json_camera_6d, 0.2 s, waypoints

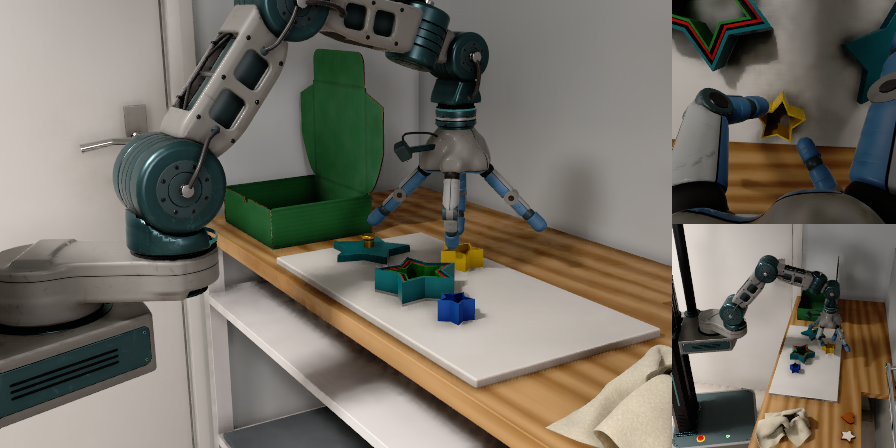R 180 11 1279, 3 96 26, 24 -26 94, 51, tips 0 -35 157, 124 0 138, 0 35 158, -124 0 138. Base. Camera 410, -3 -97 -26
{"arm": {"position": [0.180, 0.011, 1.279], "rotation": [-0.971, -0.034, 0.236, 0.237, -0.260, 0.936], "gripper": 0.051, "thumb": [0.000, -0.035, 0.157], "index": [0.124, 0.000, 0.138], "middle": [0.000, 0.035, 0.158], "ring": [-0.124, 0.000, 0.138]}, "base": [0.000, 0.000, 0.000]}

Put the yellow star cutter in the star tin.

{"arm": {"position": [0.180, 0.025, 1.283], "rotation": [-0.974, -0.031, 0.223, 0.223, -0.259, 0.940], "gripper": 0.041, "thumb": [0.000, -0.030, 0.157], "index": [0.123, 0.000, 0.138], "middle": [0.000, 0.030, 0.158], "ring": [-0.123, 0.000, 0.138]}, "base": [0.000, 0.000, 0.000]}
